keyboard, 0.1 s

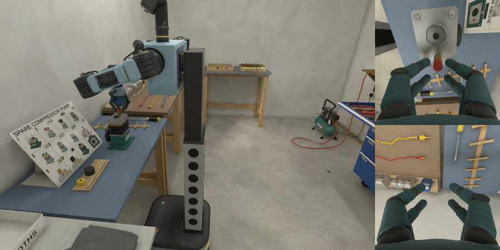R -384 341 1580, -30 93 23, -14 19 -97, 44, tips 19 -30 131, 19 30 131, -19 30 131, -19 -30 131. L -399 458 1237, 0 100 0, -98 0 21, 27, tips 18 22 131, 19 -21 131, -19 -21 131, -19 21 131. Base. Camera 667, 0 42 91, 100 0 0

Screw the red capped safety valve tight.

L> a4 s2 q13
